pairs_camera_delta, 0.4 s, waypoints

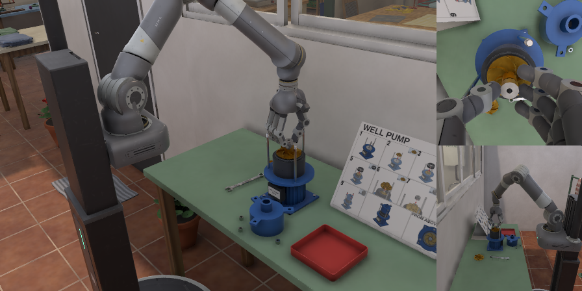R 232 -24 1454, 8 89 45, -92 24 -31, 23, tips 0 -24 175, 30 19 177, 0 23 178, -30 21 177. Camera 891, -8 -89 -45

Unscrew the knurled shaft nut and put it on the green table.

position x=-1 y=+0 z=-1 rotation rx=-3.9 ry=-44.5 rz=-22.7 grip=-16 thumb thumb_x=+0 thumb_y=+8 thumb_z=-2 index index_x=+0 index_y=-1 index_z=+0 middle middle_x=+0 middle_y=-7 middle_z=-2 ring ring_x=+0 ring_y=-1 ring_z=+0
